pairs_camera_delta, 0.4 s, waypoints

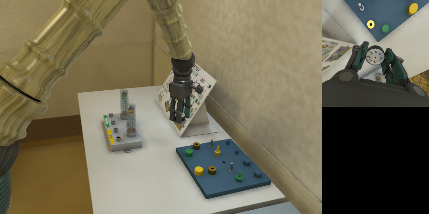R 75 33 1210, -3 89 45, -61 34 -72, 46. Base. Camera 743, 3 -89 -45

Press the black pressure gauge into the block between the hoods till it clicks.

position x=-116 y=-81 z=+38 rotation rx=-0.1 ry=+0.6 rz=+0.1 grip=-8 | base forward=+0 left=+0 turn_left=+0.0
